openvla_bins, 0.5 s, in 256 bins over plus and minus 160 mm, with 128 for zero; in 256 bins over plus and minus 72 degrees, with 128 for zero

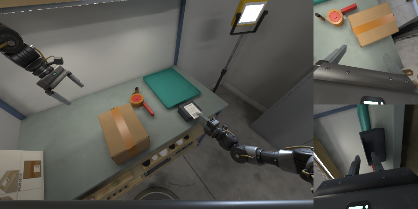R 281 83 786, -50 -56 66, 6 74 67, 34. L -388 -53 568, 47 61 64, -8 75 -65, 109. Base. Head 0 49. Camera 1577, 0 -65 -76

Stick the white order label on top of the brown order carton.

124 123 132 128 128 128 78 128 128 128 128 128 128 252 128 128 128 128 128
